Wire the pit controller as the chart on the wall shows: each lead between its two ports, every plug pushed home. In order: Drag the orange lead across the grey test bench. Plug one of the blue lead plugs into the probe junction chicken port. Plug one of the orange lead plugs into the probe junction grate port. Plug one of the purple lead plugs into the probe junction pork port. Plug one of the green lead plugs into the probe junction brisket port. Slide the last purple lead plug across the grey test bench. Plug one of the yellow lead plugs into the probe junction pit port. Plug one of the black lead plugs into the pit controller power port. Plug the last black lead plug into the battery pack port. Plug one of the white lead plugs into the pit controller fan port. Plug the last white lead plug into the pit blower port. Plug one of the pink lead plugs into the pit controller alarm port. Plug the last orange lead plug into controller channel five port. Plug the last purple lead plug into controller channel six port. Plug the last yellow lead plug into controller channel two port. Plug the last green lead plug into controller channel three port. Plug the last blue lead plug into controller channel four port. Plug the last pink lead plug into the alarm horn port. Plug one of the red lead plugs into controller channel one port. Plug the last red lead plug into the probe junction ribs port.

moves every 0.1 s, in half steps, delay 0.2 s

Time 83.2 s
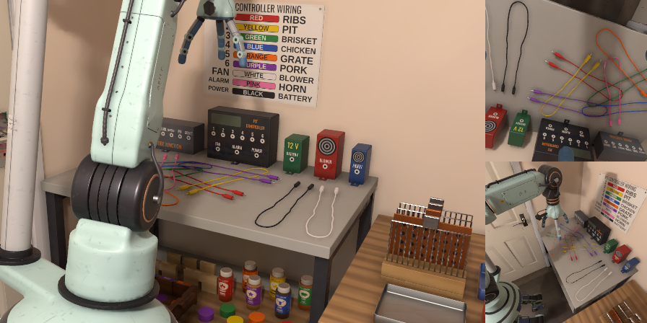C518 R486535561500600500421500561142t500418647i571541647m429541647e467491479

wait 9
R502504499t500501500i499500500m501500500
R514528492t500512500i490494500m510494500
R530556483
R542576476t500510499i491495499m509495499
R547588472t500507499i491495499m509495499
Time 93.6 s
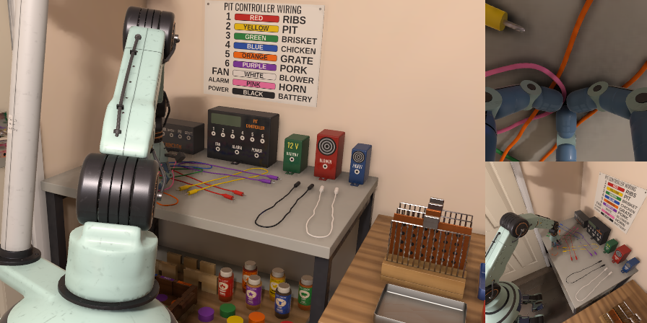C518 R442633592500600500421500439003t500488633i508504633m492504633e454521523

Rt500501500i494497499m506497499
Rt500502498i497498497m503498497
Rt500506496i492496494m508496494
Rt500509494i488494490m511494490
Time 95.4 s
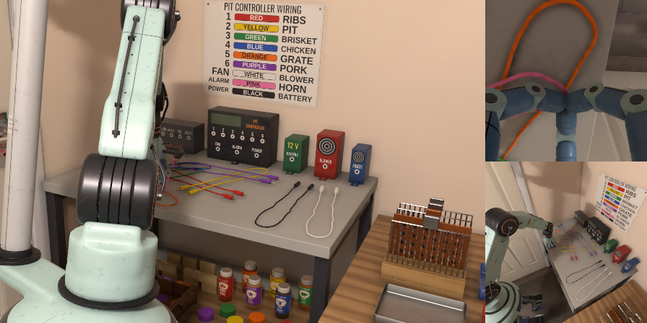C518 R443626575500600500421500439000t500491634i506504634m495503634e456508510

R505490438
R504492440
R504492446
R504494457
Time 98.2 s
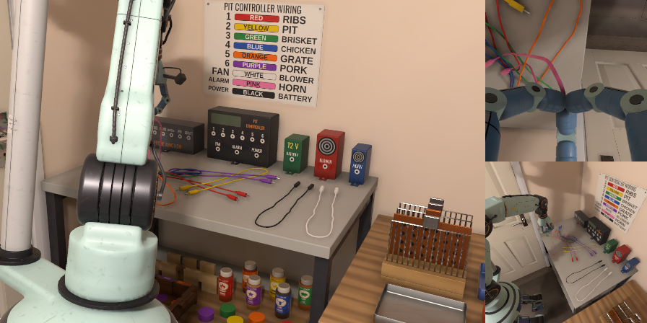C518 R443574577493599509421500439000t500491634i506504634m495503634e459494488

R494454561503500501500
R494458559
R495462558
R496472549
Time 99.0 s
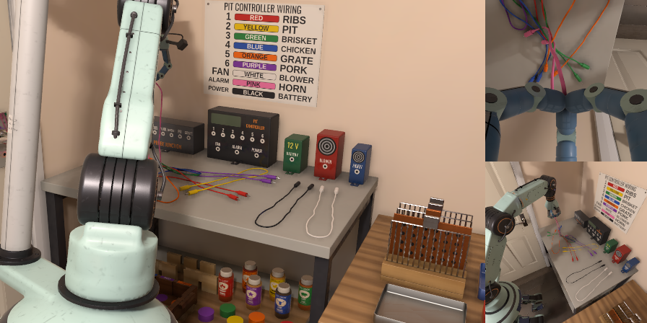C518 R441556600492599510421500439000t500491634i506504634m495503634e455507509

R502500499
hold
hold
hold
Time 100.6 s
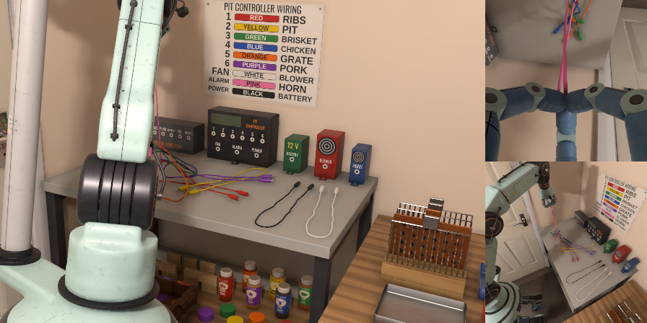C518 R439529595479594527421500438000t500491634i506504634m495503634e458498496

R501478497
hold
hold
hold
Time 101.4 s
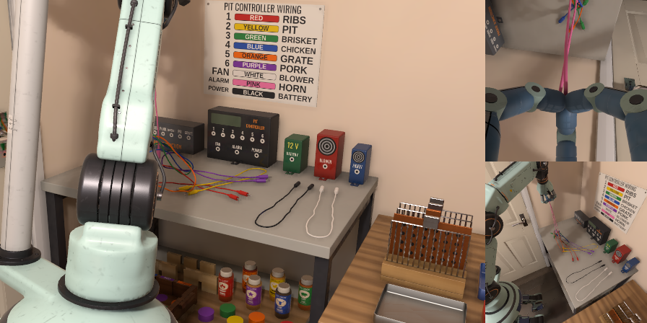C518 R439523594477593529421500438000t500491634i506504634m495503634e458498496

hold
hold
hold
hold
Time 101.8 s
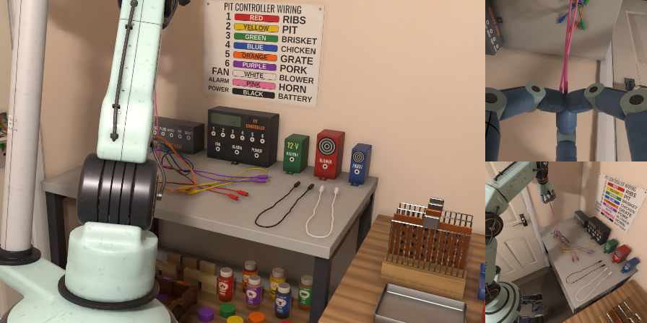C518 R439523594477593529421500438000t500491634i506504634m495503634e458498496

hold
hold
hold
hold
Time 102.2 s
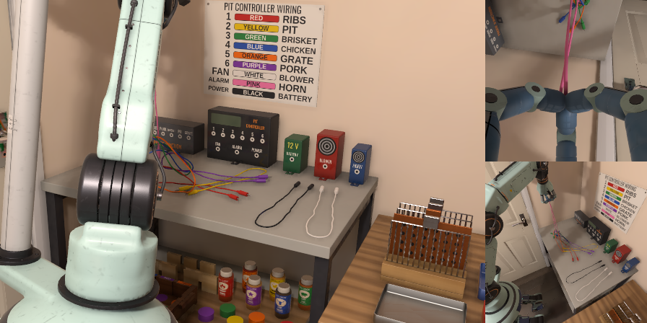C518 R439523594477593529421500438000t500491634i506504634m495503634e458498496

hold
hold
hold
R509508518502502499500
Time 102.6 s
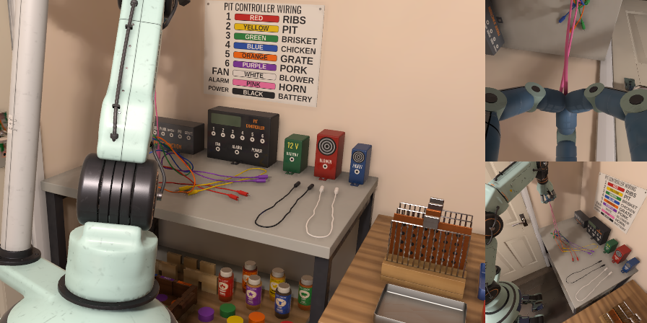C518 R439523594477593529421500438000t500491634i506504634m495503634e458498496

R517518536
R521528547503502503500
R525534550504504505500
R527536550506506504500
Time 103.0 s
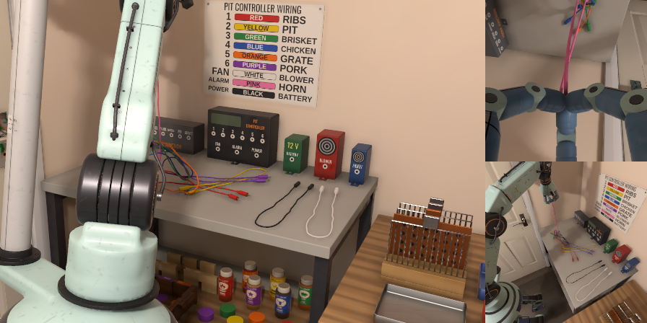C518 R442525599477592530421501439000t500491634i506504634m495503634e458500499

R526538548509508505500
R525542546509508505500
R524542544509506505500
R525544546511508506500
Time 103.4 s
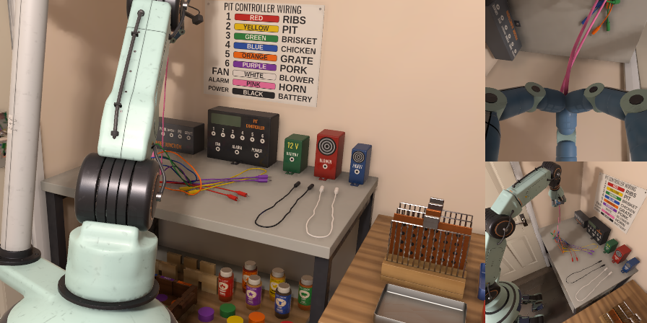C518 R447534610475590536418500443000t500491634i506504634m495503634e461505505

R525544546511508506500
R527544545509508505500
R527544545509508505500
R527544545510508504500
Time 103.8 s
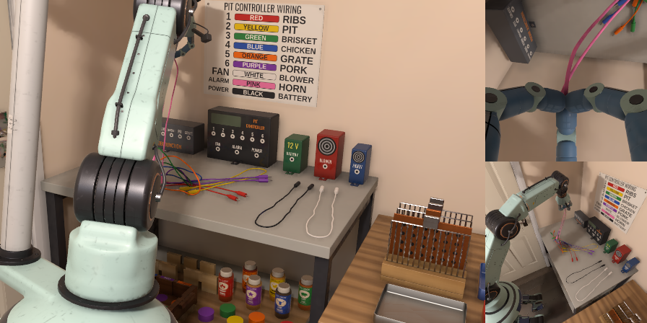C518 R453543621473586543415500447000t500491634i506504634m495503634e463508509

R526544543510506504500
R526542543508506503500
R526540543505506502500
R522534539
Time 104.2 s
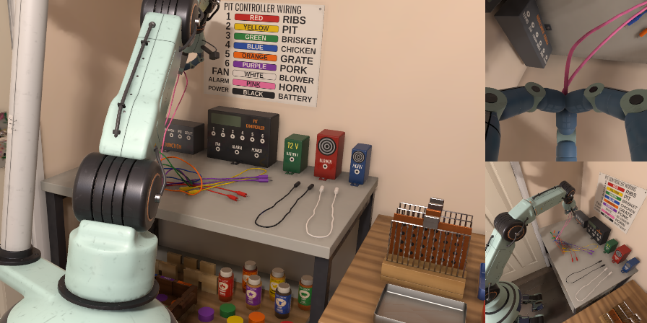C518 R459553631472582549413500451000t500491634i506504634m495503634e466512513

R518526529503502501500
R511514517
hold
hold
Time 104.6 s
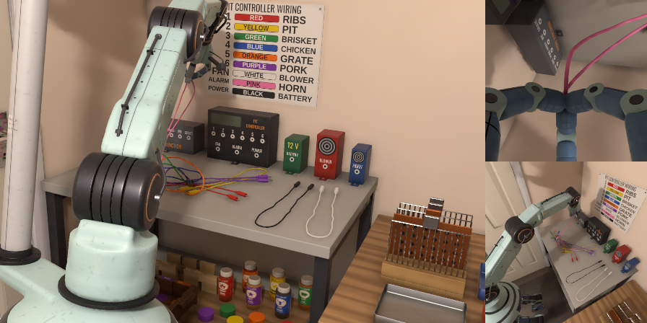C518 R463559638473581552411500453000t500491634i506504634m495503634e468520520

hold
hold
hold
hold
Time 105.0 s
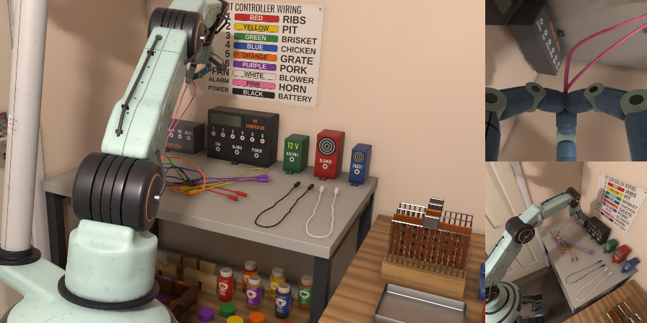C518 R463560638473581552411500454000t500491634i506504634m495503634e468521521

hold
hold
hold
hold
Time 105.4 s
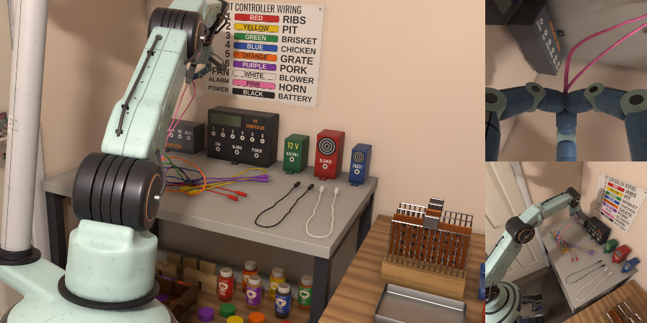C518 R463559638473581552411500454000t500491634i506504634m495503634e468521521

hold
hold
hold
hold
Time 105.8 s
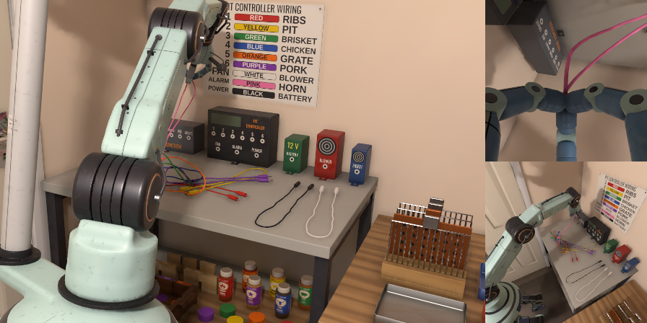C518 R463559638473581552411500454000t500491634i506504634m495503634e468521521

hold
hold
hold
hold
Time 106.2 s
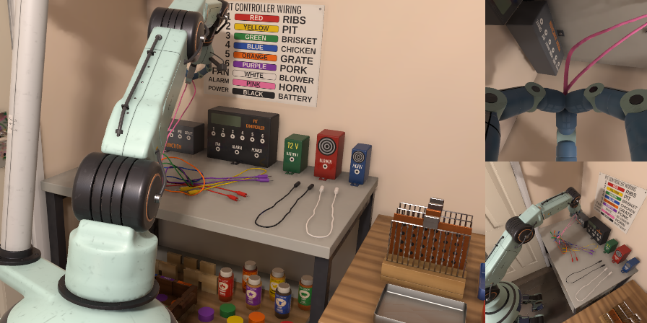C518 R463560638473581552411500454000t500491634i506504634m495503634e468521521

hold
hold
hold
hold
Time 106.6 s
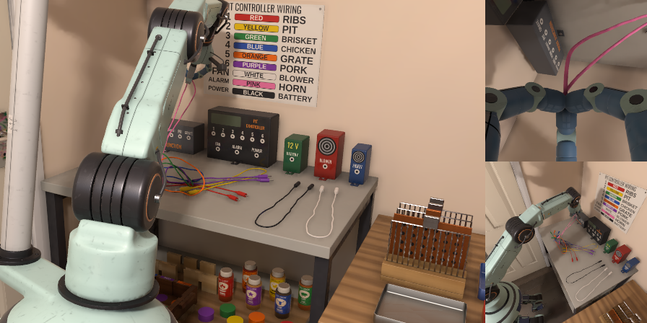C518 R463560638473581552411500454000t500491634i506504634m495503634e468521521

hold
hold
hold
hold
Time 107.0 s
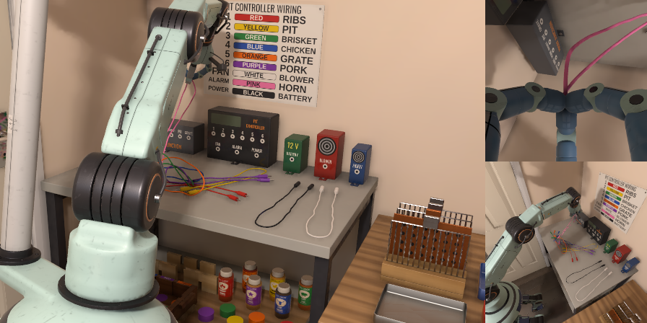C518 R463560638473581552411500454000t500491634i506504634m495503634e468521521

hold
R494482490
R487464479499498498500
R481454464
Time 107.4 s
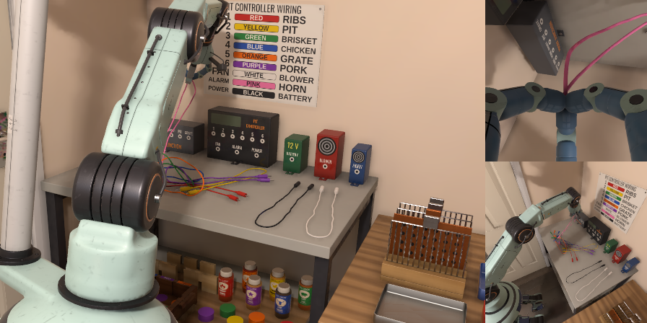C518 R463559638473581552411500454000t500491634i506504634m495503634e468521521

R476452456497496497500
R473454449492494497500
R469462446492494497500
R470468441492494497500
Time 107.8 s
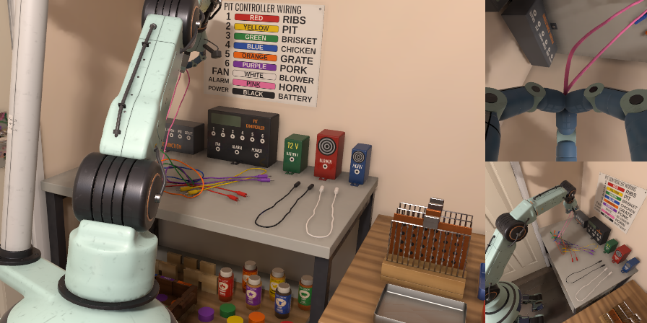C518 R458549630473582550413501451000t500491634i506504634m495503634e466513515

R468472437491494495500
R468476437491494495500
R467480436491492495500
R467486436490492496500
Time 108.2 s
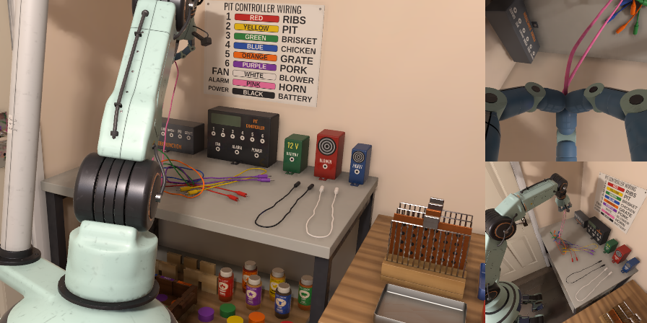C518 R452543617474586544415501448000t500491634i506504634m495503634e464505505

R467488436490494496500
R467490436491494495500
R467494434491492495500
R467496434491494495500
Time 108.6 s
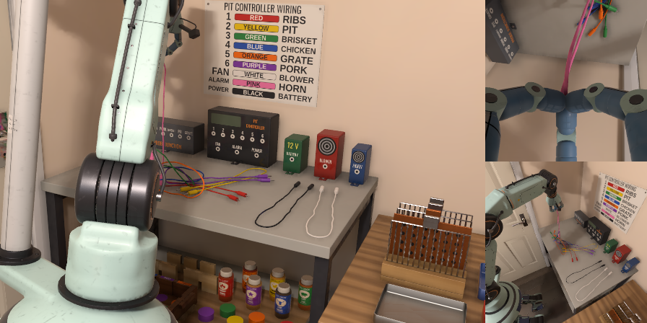C518 R444540602475589538417501444000t500491634i506504634m495503634e461498494

R469500435492494497500
R469502435494494496500
R472504436495496498500
R476504447497498499500
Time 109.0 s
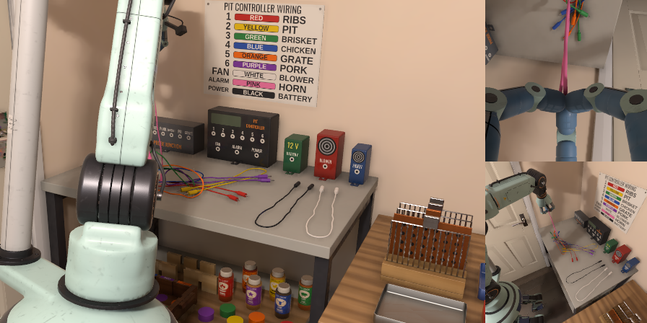C518 R437540587476592532420500440000t500491634i506504634m495503634e460492483

R482504460497498499500
R489502479
R497502493
hold
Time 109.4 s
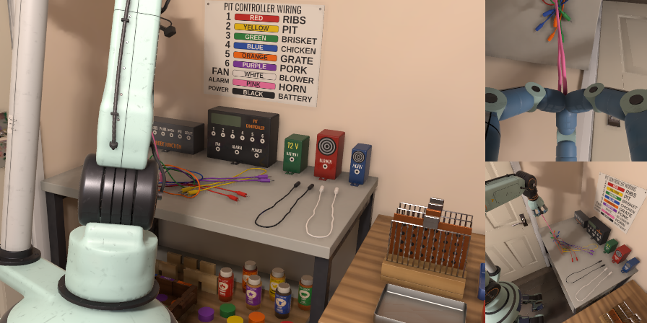C518 R433541577477593530421501439000t500491634i506504634m495503634e461489473

hold
hold
hold
hold
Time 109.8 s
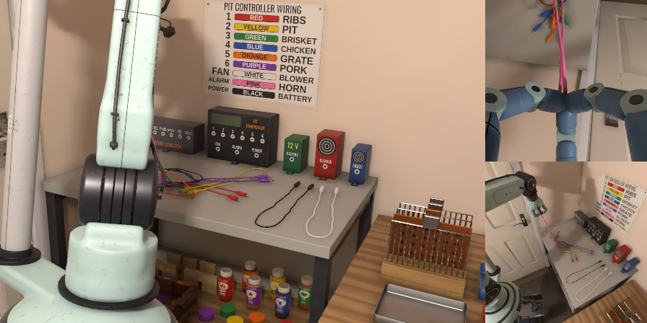C518 R433541577477593530421500439000t500491634i506504634m495503634e461489473

hold
hold
hold
hold
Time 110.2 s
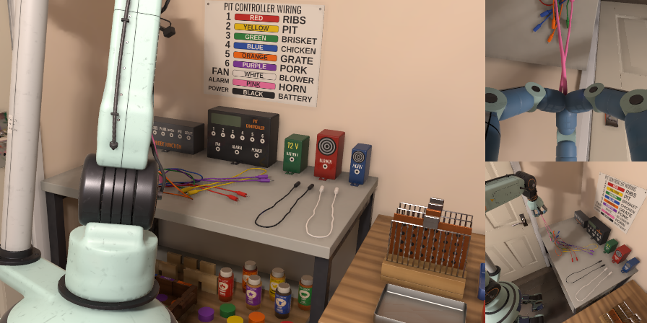C518 R433541577477593530421500439000t500491634i506504634m495503634e461489473

hold
hold
hold
hold
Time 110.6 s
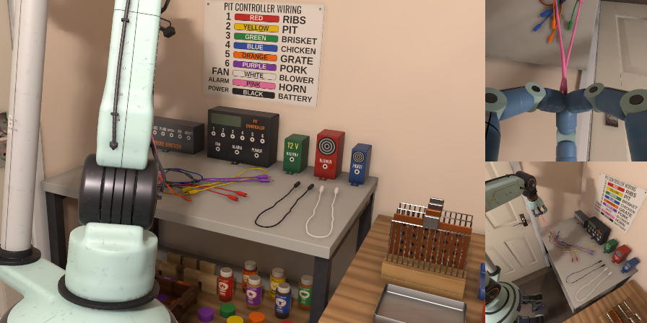C518 R433541577477593530421500439000t500491634i506504634m495503634e461489473

hold
hold
hold
hold
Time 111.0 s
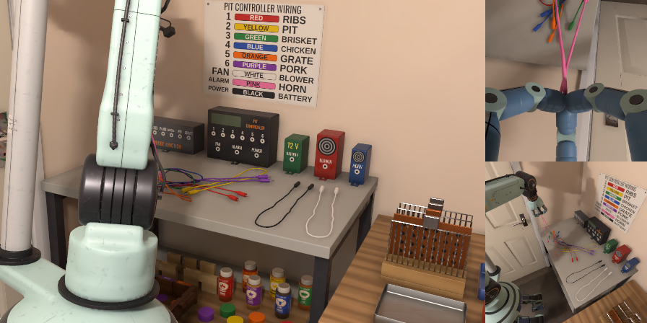C518 R433541577477593530421500439000t500491634i506504634m495503634e461489473

hold
hold
hold
hold
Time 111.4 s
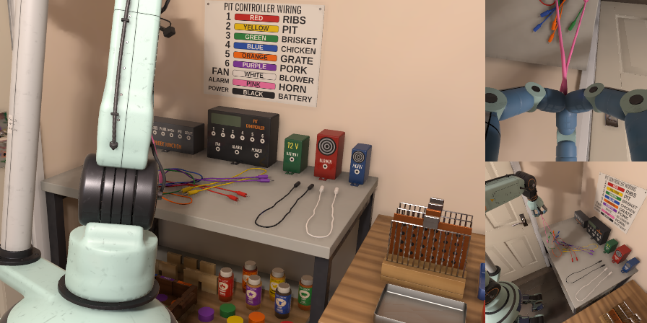C518 R433541577477593530421500439000t500491634i506504634m495503634e461489473

hold
hold
R501498502
R510488513500502500500
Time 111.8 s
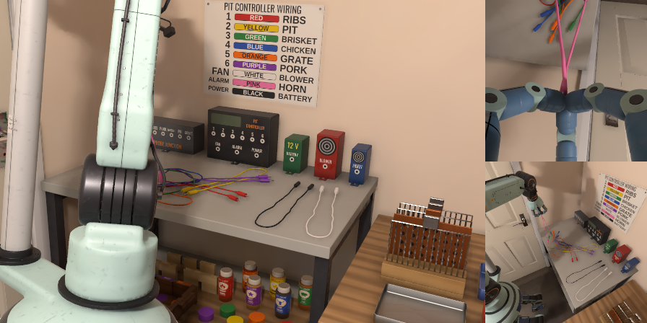C518 R433541577477593530421500439000t500491634i506504634m495503634e461489473

R521478524500506500500
R527468528500510500500
R528460525500512500500
R525454520500514500500
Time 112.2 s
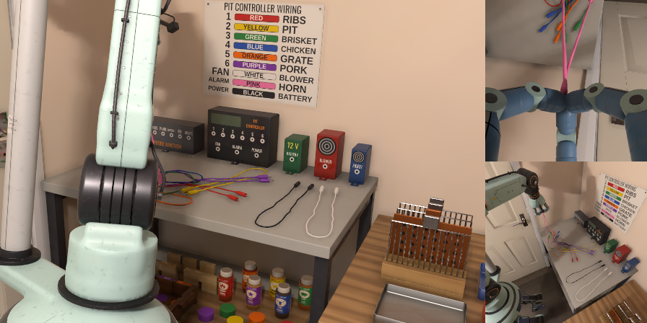C518 R436537580478593530419500441000t500491634i506504634m495503634e461489475

R525452514500516500500
R519448505502516499500
R514450498500514500500
R510452494500510500500
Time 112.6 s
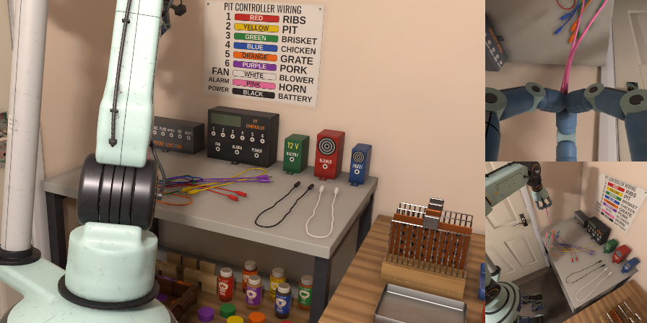C518 R441527584481593532413500450000t500491634i506504634m495503634e460491480

R508460493500506500500
R504476494
hold
hold
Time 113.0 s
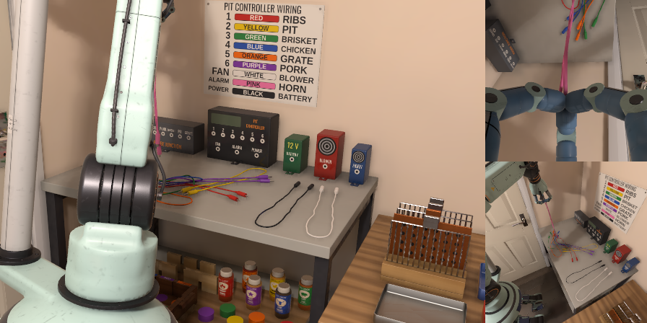C518 R444517583483593534410500456000t500491634i506504634m495503634e460491481

hold
hold
hold
hold
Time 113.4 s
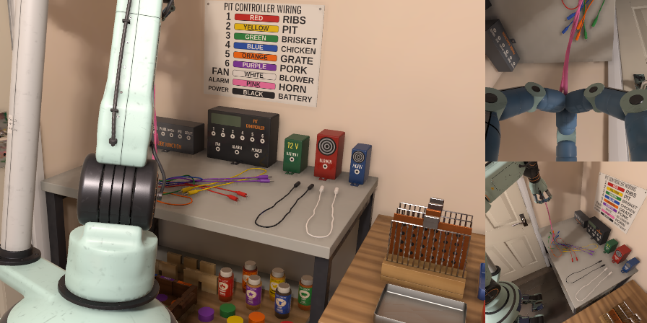C518 R444517583483593534410500456000t500491634i506504634m495503634e460491481

hold
hold
hold
hold
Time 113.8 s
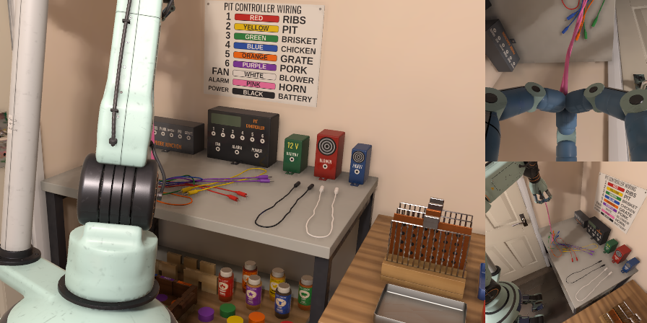C518 R444517583483593534410500456000t500491634i506504634m495503634e460491481

hold
hold
hold
hold
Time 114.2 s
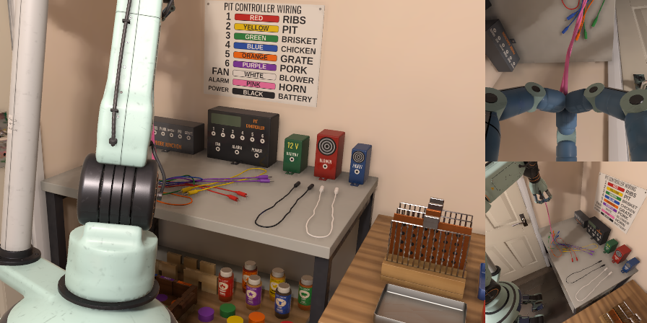C518 R444517582483593534410500456000t500491634i506504634m495503634e460491481

hold
hold
hold
R511500491
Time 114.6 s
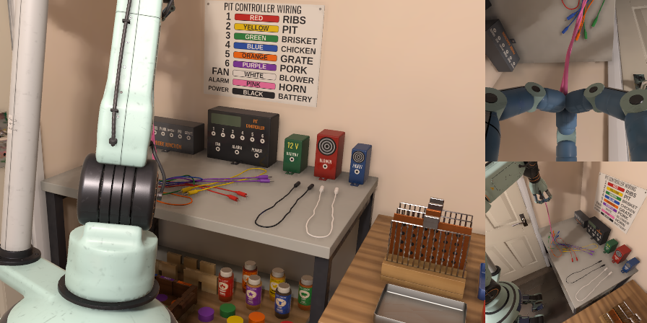C518 R444517582483593534410500456000t500491634i506504634m495503634e460491481

R525502481500502500500
R535504470
R544508465500504500500
R554514457500508500500
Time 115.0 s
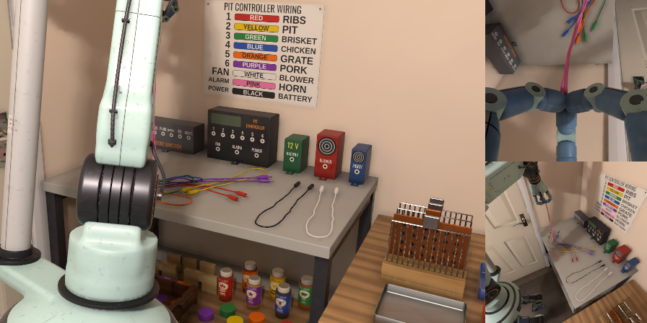C518 R447518580484593534410500457000t500491634i506504634m495503634e461490479

R558520451499510498500
R557528449497512499500
R558538451497516497500
R555546456494520496500
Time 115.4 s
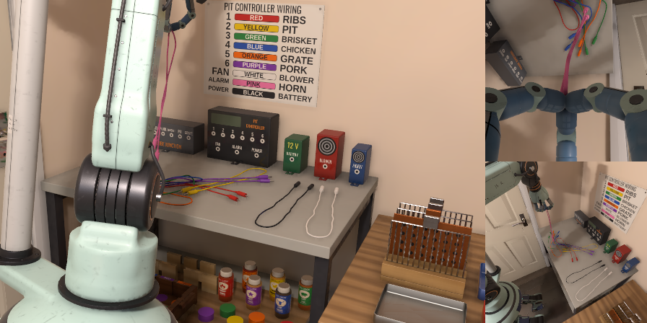C518 R459522570486593535407500462000t500491634i506504634m495503634e463488467

R556552462492522497500
R557554477490522497500
R560558489488524496500
R563560500486524497500
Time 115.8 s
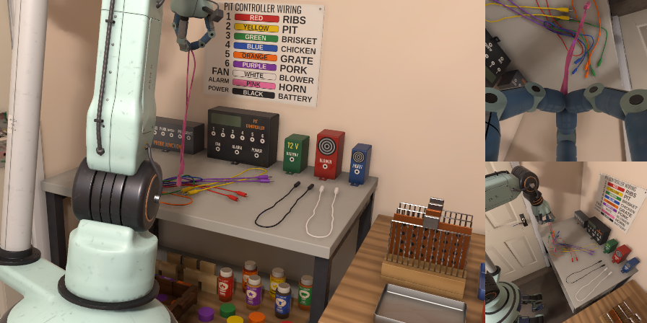C518 R472532561492594533403500477000t500491634i506504634m495503634e462486457

R563556507486522497500
R564556509488522498500
R563558507488524498500
R562562499487524499500
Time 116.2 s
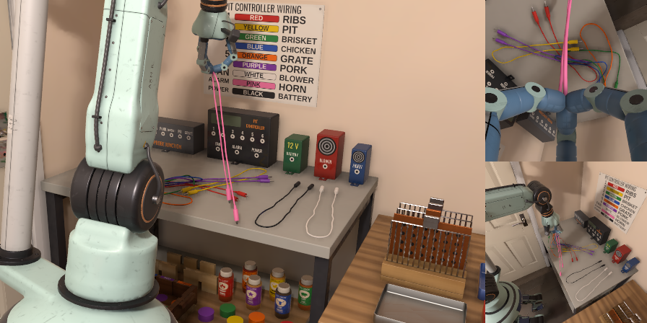C518 R486545561498597524400500494000t500491634i506504634m495503634e463487462

R558562494487524499500
R555564486489524500500
R553566483489522500500
R552566479487522501500
